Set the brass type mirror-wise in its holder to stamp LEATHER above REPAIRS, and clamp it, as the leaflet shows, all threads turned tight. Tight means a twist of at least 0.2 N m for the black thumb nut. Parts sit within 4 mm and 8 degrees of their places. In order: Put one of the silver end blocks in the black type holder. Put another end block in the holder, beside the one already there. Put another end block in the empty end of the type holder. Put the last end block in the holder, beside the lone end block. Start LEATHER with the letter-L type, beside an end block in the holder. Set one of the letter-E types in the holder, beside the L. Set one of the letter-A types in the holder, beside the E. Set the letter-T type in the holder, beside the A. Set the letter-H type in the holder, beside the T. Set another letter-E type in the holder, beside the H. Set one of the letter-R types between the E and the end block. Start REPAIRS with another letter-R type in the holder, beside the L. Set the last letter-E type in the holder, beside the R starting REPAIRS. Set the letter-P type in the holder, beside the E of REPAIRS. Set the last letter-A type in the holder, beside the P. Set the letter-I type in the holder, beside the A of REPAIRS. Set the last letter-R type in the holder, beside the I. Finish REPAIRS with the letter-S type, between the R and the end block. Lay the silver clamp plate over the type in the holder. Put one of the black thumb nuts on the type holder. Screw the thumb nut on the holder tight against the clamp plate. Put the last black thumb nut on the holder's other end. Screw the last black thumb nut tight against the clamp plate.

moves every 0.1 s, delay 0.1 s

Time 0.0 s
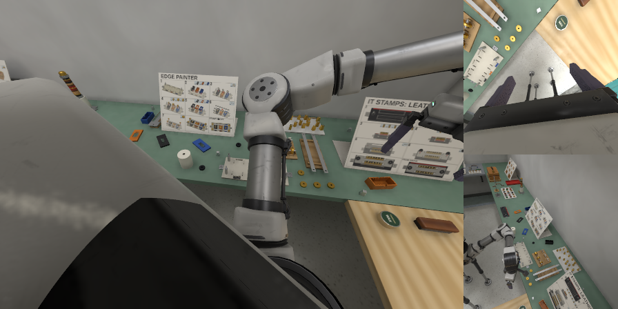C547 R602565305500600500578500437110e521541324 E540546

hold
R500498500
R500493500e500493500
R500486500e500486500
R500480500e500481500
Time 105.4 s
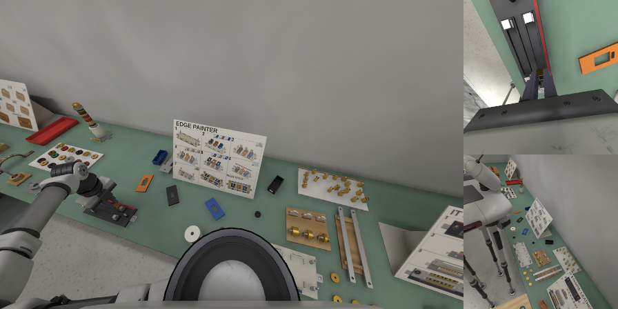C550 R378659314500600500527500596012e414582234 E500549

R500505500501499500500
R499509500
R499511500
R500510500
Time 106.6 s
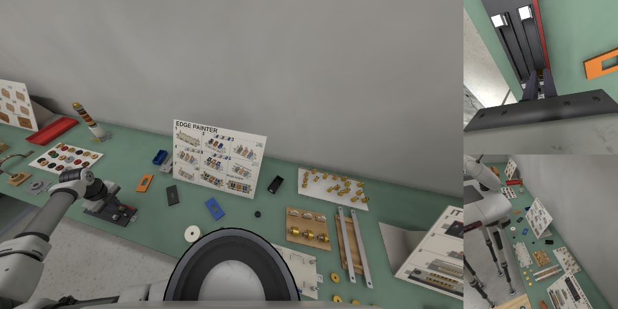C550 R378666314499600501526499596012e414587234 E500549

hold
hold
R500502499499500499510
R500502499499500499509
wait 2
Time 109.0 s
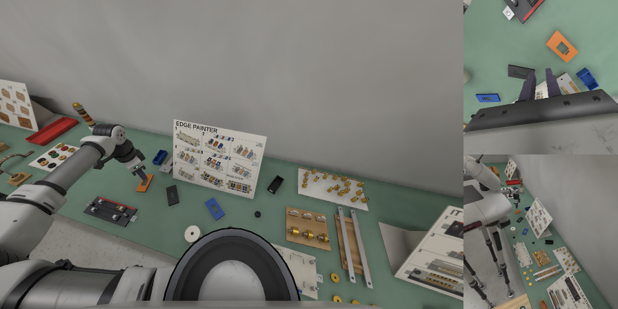C550 R407640338499600500425499566021e413572248 E500549

B499499499
B494495493
B483488482
B471481469
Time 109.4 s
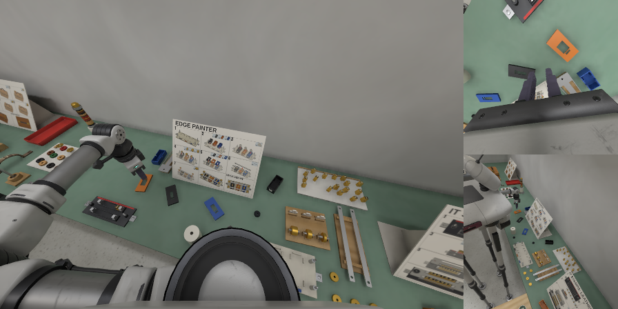C550 R407640337500600500425500566021e413572248 E500549

B461475459
B454471452
B450469448
B450469447
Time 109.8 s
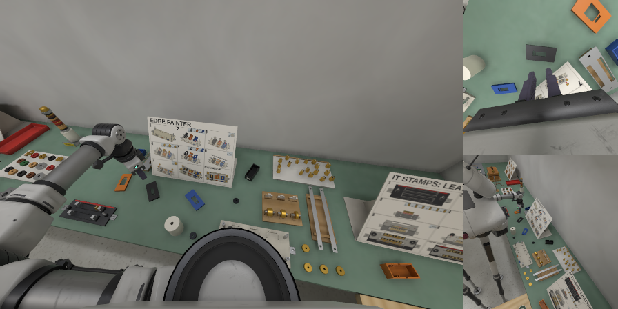C550 R407640337500600500425500566021e413572248 E500549

B454470451
B461474458
B470480467
B480488478
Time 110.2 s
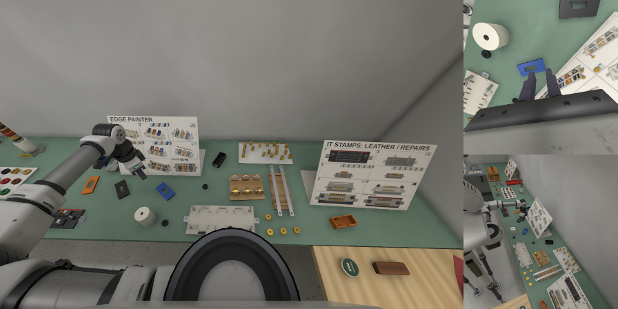C549 R407640338499600500425499566021e412572249 E500549

hold
hold
hold
hold
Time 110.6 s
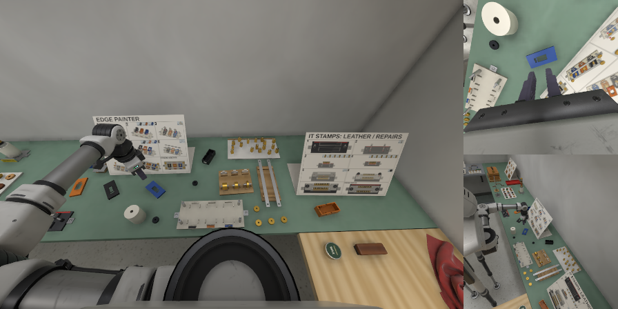C549 R407640338499600500425499566021e413572248 E500549

hold
hold
hold
R517501495500494500500
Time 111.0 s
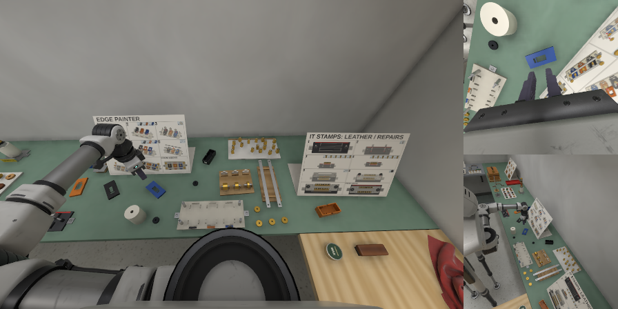C550 R407640338500600500425499566021e413572248 E500549

R536502488500487500500
R550503483500480500500
R558504482500475500500
R562505484500470499500
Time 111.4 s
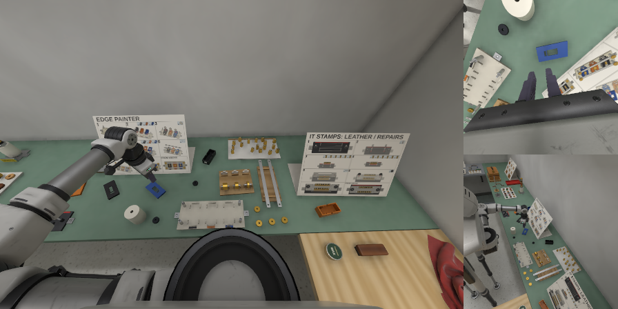C550 R421641333499600500414499551021e413571245 E500549

R562505487500466499500
R562506495499464499500e500502521
R561507505499462499500e500506534
R558508514500461499500
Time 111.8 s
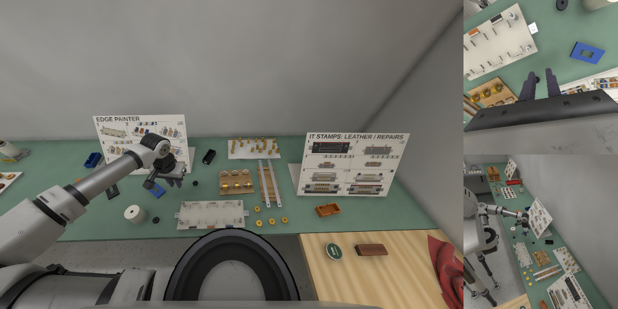C549 R448643329499600500400499505021e413570248 E500549

R554508520500461499500
R552508523500461499500
R548507526500461499500
R540506534500461500500
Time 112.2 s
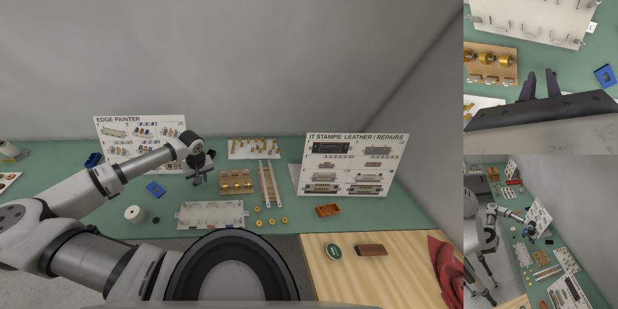C550 R472647337500600499414499449021e416573269 E500549

R531504543500461500500
R525503549500461499500
R522503552500462499500
R519502554500462500500
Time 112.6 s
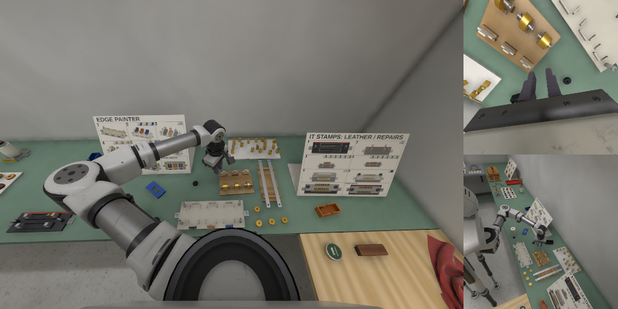C550 R486649355500600499457499410021e425576292 E500549

R518502556501461500500
R517502558501461500500
R517502561501462500500
R517503562501464500500
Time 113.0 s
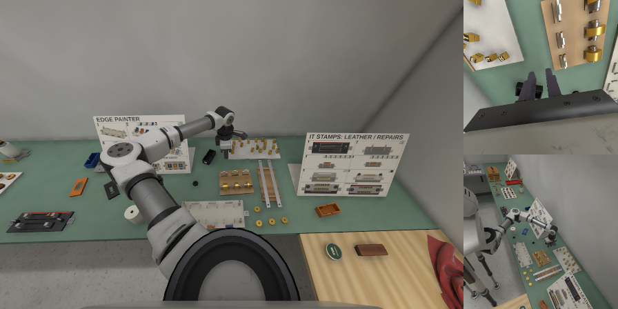C550 R494651380500600499514499401021e439579311 E500549

R516504562501467500500
R515504559501471500500
R514505555501475500500
R510509542501481501500
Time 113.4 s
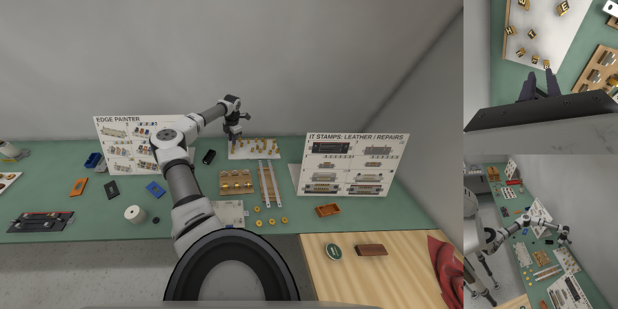C550 R502652406501600499560499420021e461582327 E500549

R506514527501487501500
R501511514501493500500
hold
hold
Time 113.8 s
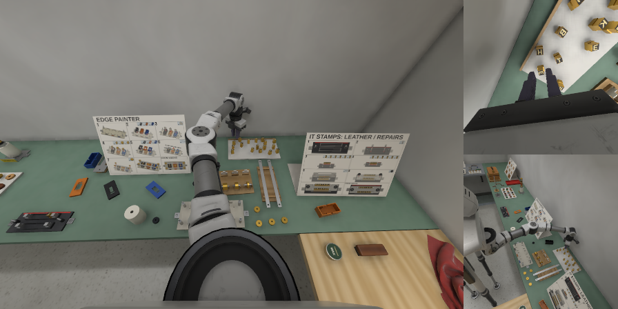C550 R505656419501600499575499434021e479586334 E500549

R499500500
hold
hold
hold
R498500501
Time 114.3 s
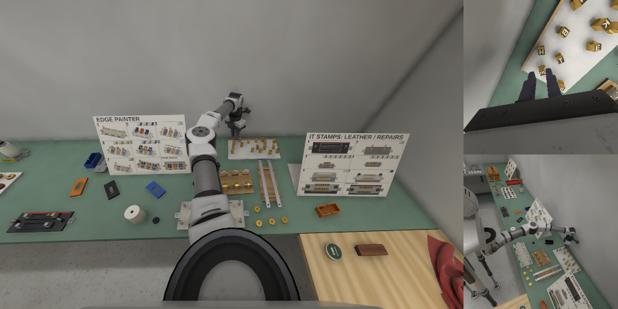C550 R505657419501600500576499434021e479586334 E500549

hold
hold
hold
hold
hold
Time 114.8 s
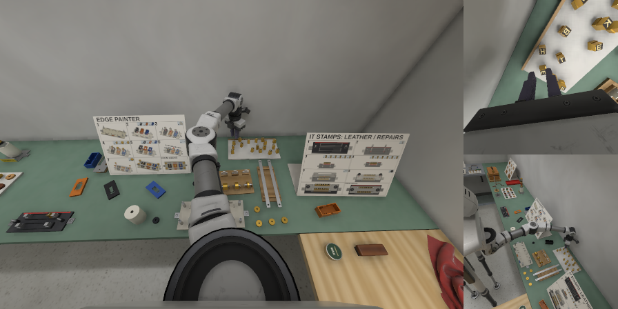C550 R504657420501600500576499434021e479586334 E500549

hold
R497508493
R494515488500500501500
R494516491
R498512497
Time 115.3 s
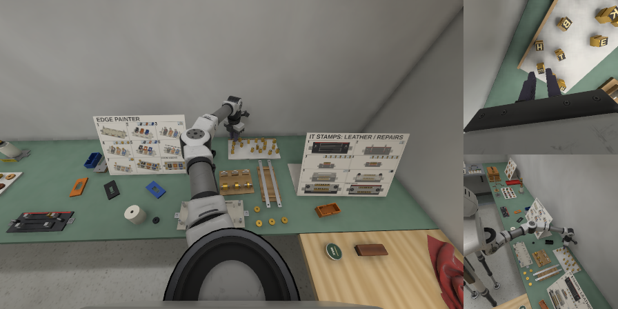C550 R503661416500600500575500434021e475587332 E500549

R500510500
R501510500
R500508500
R500505500
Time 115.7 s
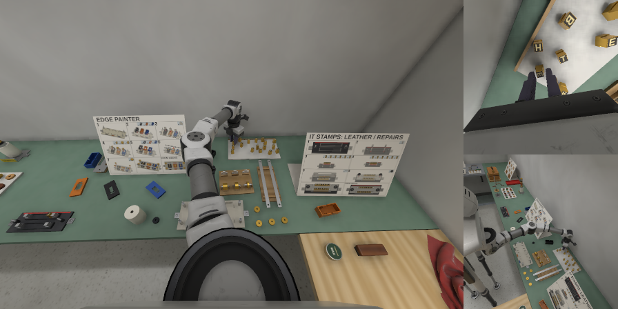C550 R503665416500600500576500434021e475590332 E500549

hold
hold
R499500500500500500479
hold
hold
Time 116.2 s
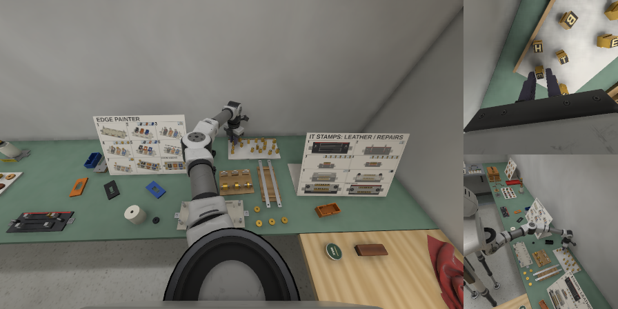C550 R503666416500600500575500434021e475590332 E500549

hold
hold
hold
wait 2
R500481500
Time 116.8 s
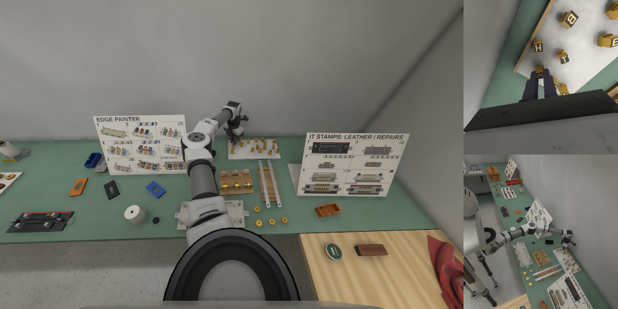C550 R503666416500600500576500434012e475590332 E500549

R497462497500502500500
R483459483500505500500e463480486
R468468467500507500500
R457481458500509500500
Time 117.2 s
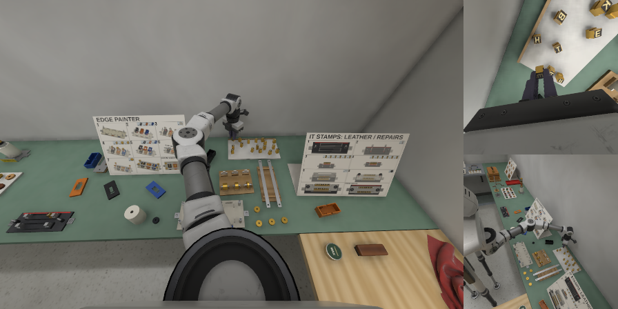C550 R500654413500600500573501432012e467584330 E500549

R454491454499511499500
R453496452499512499500
R453497452499513500500
R453498452499515500500
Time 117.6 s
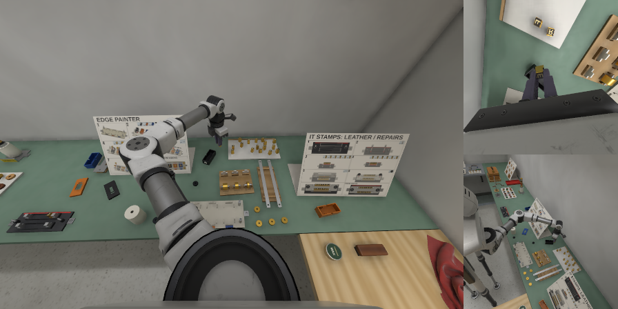C550 R480649393500600501562501421012e441580313 E500549

R453497452499515500500
R452497451499515500500
R452497451499515500500
R452498452499515500500
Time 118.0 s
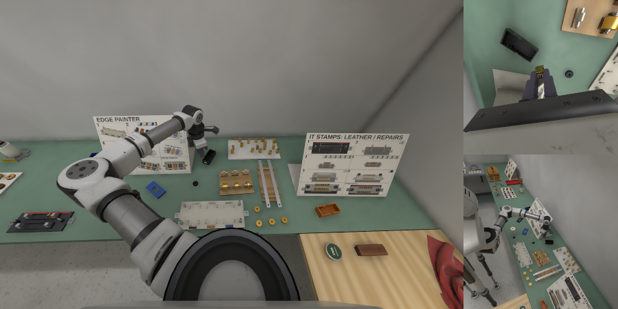C550 R460647372499600501543501410012e424577290 E500549

R453497453500514500500
R453497452500513500500
R453497452499512500500e488498441
R454497454499511500500e493499446
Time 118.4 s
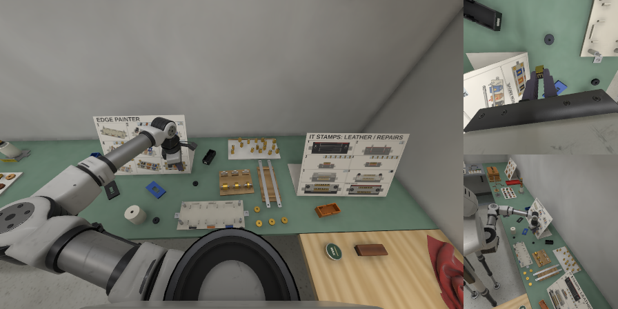C550 R440646351499600501523501403012e415574265 E500549

R456497457500510500500e497497450
R464497464500507500500e500498460
R474499473499504500500
R486499486
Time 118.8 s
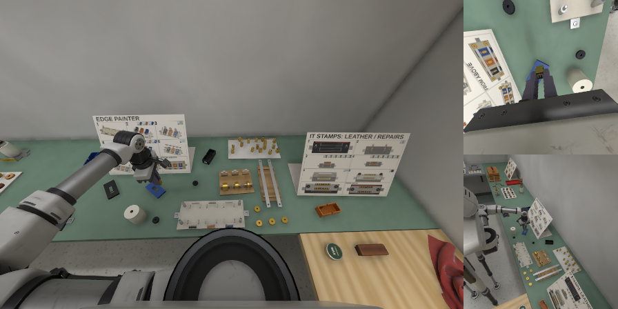C549 R422643332500600501509501400012e413573243 E500549

hold
R500500500500500500500
hold
B501501501
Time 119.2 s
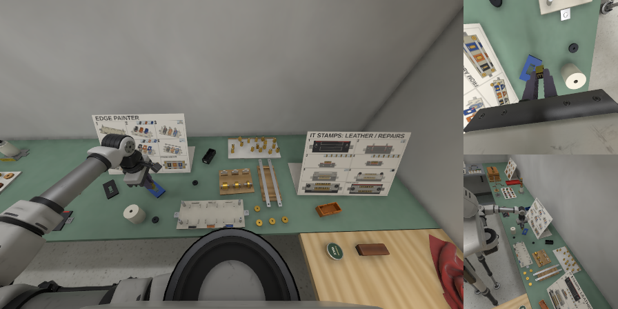C550 R418643328500600500507500400012e413572239 E500549

B507505507
B517512519
B529520532
B538528543
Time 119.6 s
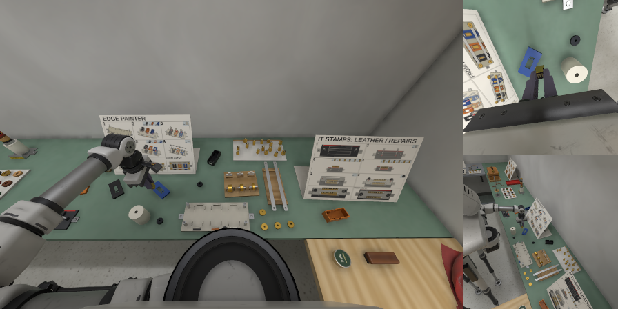C549 R418642328500600500507500400012e414572239 E500549

B545533550
B547535553
B546534553
R500500500 B542531549
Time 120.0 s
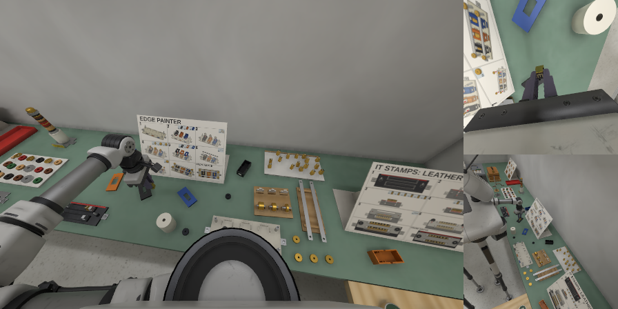C550 R418643328500600500507500400012e416572238 E500549

B536526541
B526519529
B514510516
hold
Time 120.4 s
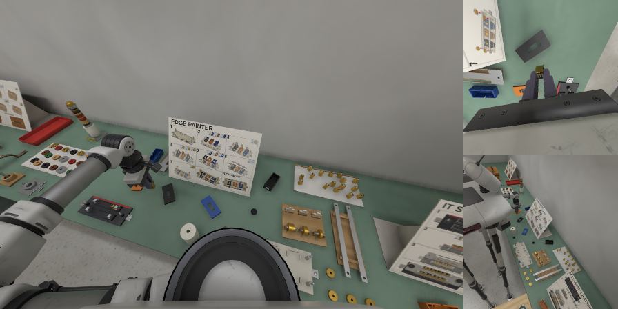C550 R419643328501600500507500400012e415572238 E500549

hold
hold
hold
hold
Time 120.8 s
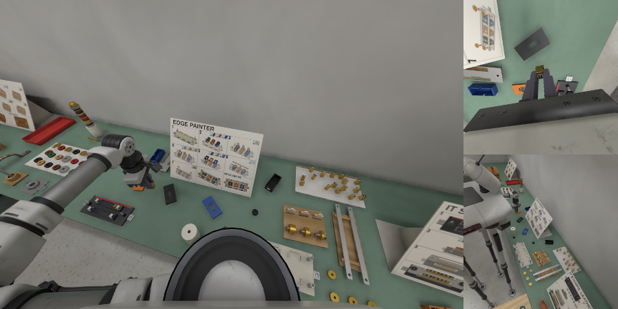C550 R418643328500600500507500400012e413572239 E500549

hold
hold
hold
R484503496500502500500
R466506491500505500500
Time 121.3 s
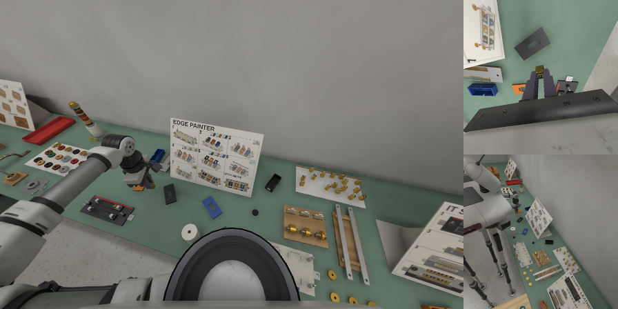C550 R418643328500600500507500400012e413572239 E500549

R453507488500508500500
R446507487500510500500
R442506485500512500500
R441506484500512501500
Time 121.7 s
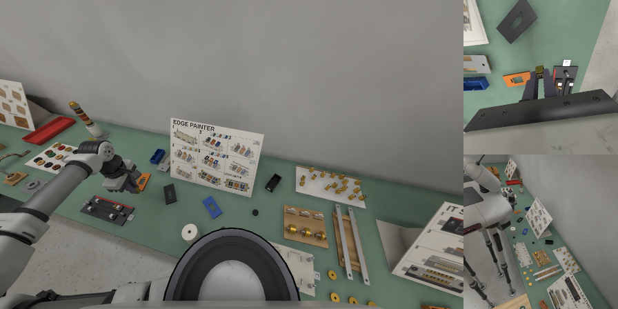C550 R400646323501600500496500400012e414574235 E500549

R444511486500511501500
R451517488500510501500
R467522492500508501500
R484523496500505501500
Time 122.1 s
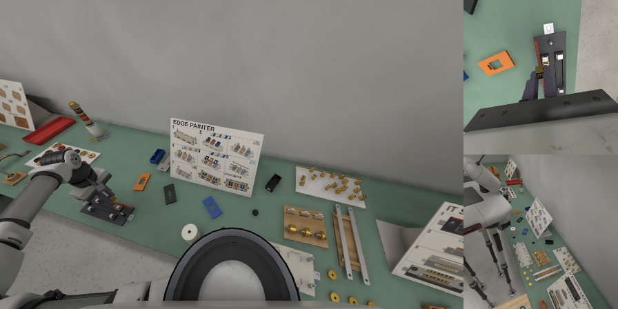C550 R376650316501600500479500402012e413578236 E500549

R495514499
R499504500
hold
hold
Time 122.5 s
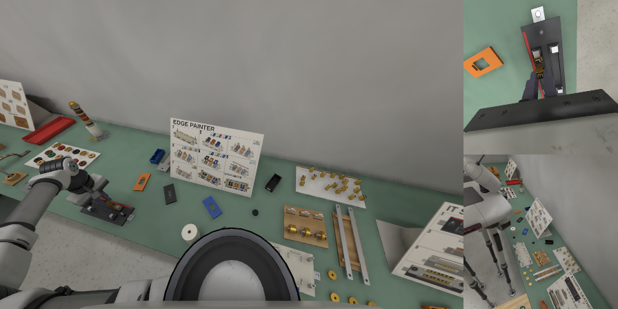C550 R372657315500600500475500403012e413581238 E500549

R500500500
hold
R501500500
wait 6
R500507500
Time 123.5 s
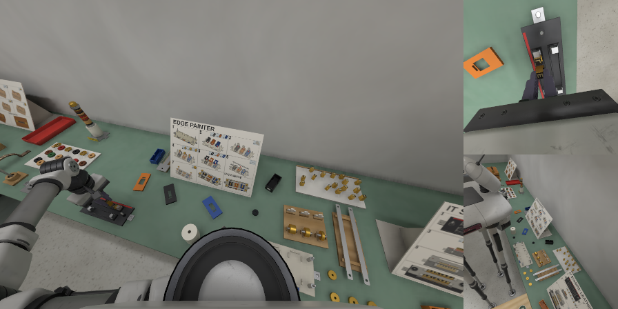C550 R372657315500600500475500403012e413581237 E500549

R500514500
R500515500
R500511500
R500508501
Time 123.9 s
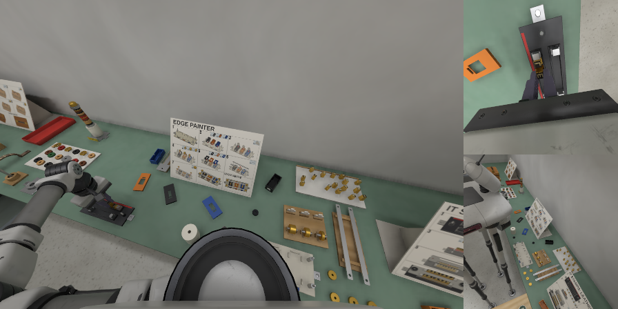C550 R372661315500600499475500403012e413584238 E500549

R500506500
R500505500
R500504499
R501503499
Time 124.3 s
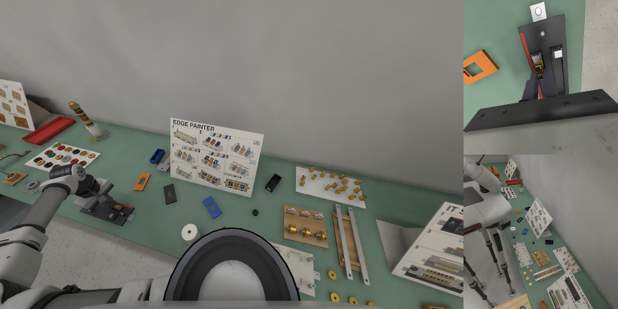C550 R372664315500600500475500403012e413585238 E500549

R503502499
hold
R502501499
hold
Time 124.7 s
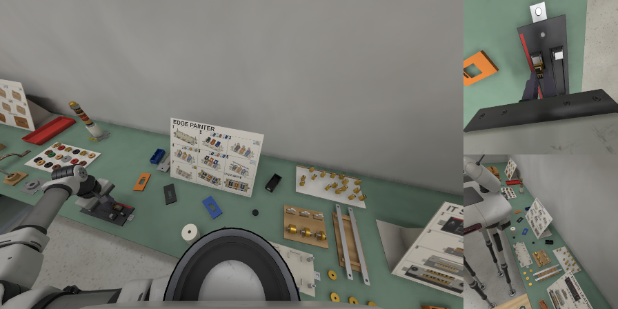C550 R372665315500600500475500403012e413586238 E500549

hold
R502502499500500499510
R502502499500500499509
hold
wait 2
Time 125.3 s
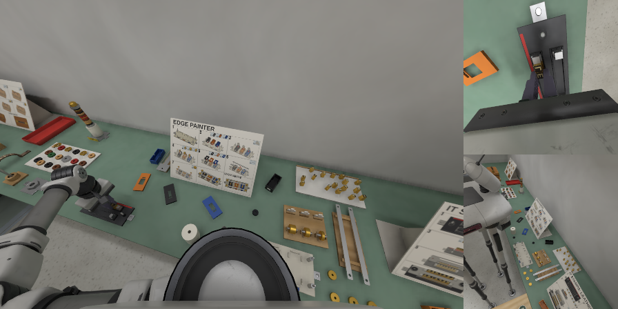C550 R372665315500600500475500403016e413586238 E500549

hold
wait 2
R501482500500502500500
R505465500500505500500e500485493
R526464498500508501500
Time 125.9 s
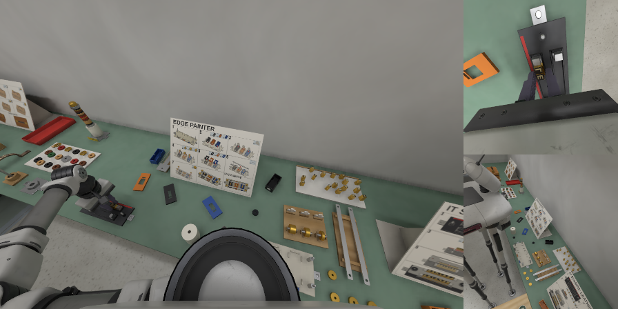C550 R373663315500600500474500404021e413584237 E500549

R549475497500511500500
R560485497500514500500
R564492497500515500500
R566497496500516499500
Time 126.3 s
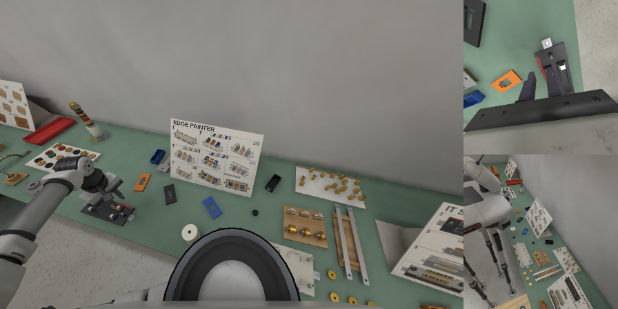C550 R391652315499600500458500409021e414578229 E500549

R566499496499517499500
R566500497499518499500
R566500498500520499500e500501504
R566500499500521499500e498503509
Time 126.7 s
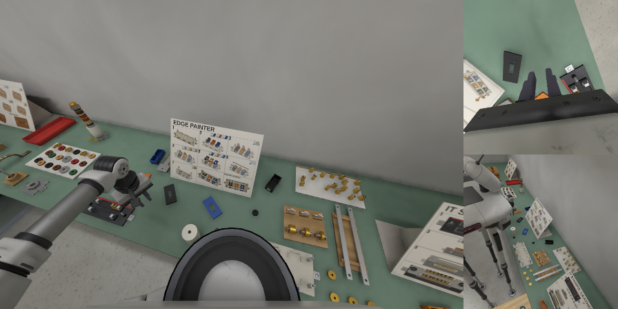C550 R419651313499600500437499423021e415575225 E500549

R566500499500521499500
R566500501500521499500
R566502503500522499500
R565500506500523500500
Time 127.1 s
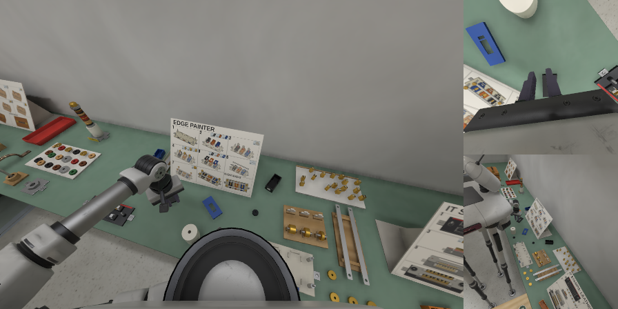C549 R448650314500600500416500446021e414575232 E500549

R565500508500524500500
R564500511499524499500e502508563
R563500514499524499500e507510568
R564500513500524499500e515508572
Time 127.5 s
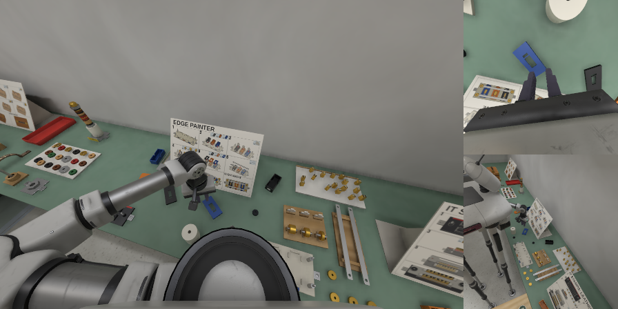C550 R476650318500600500402500480021e413576256 E500549

R564500510500524500500e521507572
R564500504500524500500
R565501498500524499500
R565500495500524499500
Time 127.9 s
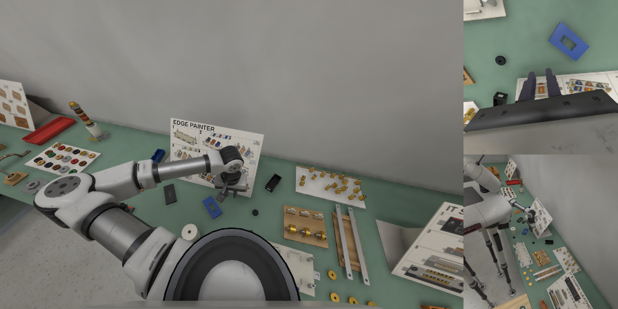C550 R504650322499600499401499517021e422579288 E500549

R564500495501524499500
R564500498501524499500
R565500502500524500500
R565500505500523500500e564507544
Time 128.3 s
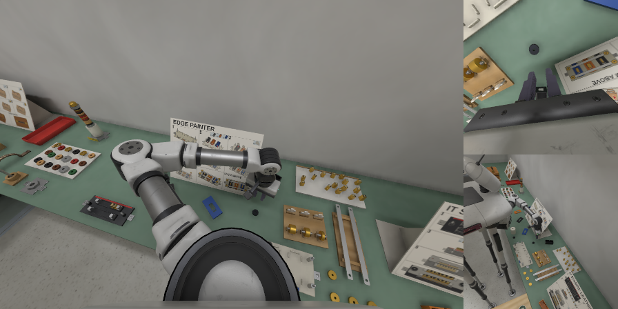C550 R532650321500600500414500551021e443581315 E500549

R564499507500522499500
R563499510500522499500
R564499512500521499500
R564500513500520499500
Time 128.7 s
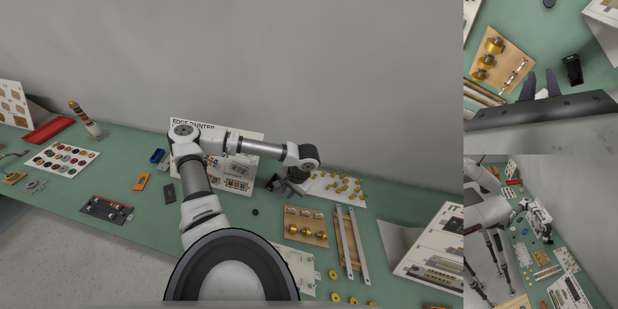C550 R561649325500600500437500577021e472582332 E500549

R563500514500519500500
R563500515501519500500
R563501515501518499500
R563501516500516499500
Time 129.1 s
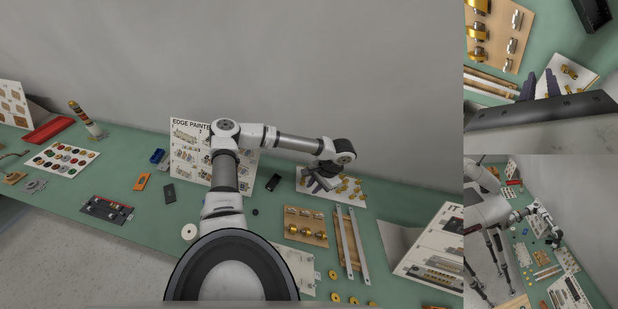C550 R589649331499600500462500593021e500582337 E500549

R562501516500515499500
R561502516501514499500
R557504515501512499500
R542509511501509499500
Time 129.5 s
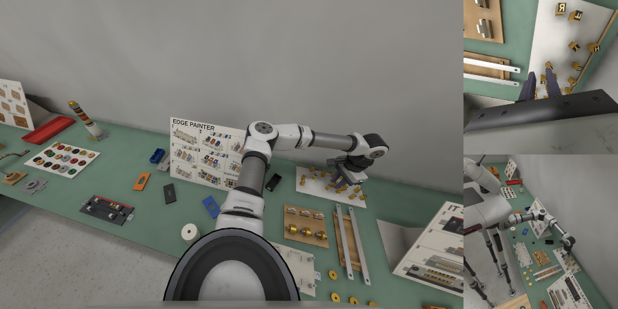C550 R616650338499600499485501599021e527583334 E500549

R525513508501506499500
R510509506
R502503503
hold
